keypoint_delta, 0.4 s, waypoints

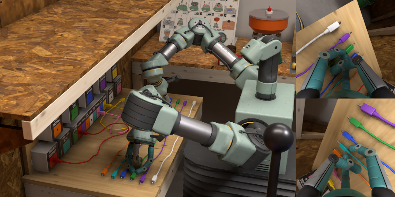R 45 827 1775, 16 81 57, -22 59 -78, 27, tips 0 28 102, 16 9 146, -15 9 146. L -50 830 1245, -18 81 -56, -24 -59 -77, 15, tips 0 -28 102, 7 -4 143, -9 -5 144. Base. Camera 846, 0 42 91, 100 1 0

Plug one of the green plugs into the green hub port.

R500503501502498502500503495t500500500i501502501m495503501 L500500500503509511496492489t500500499i491503495m510502495 B500500500
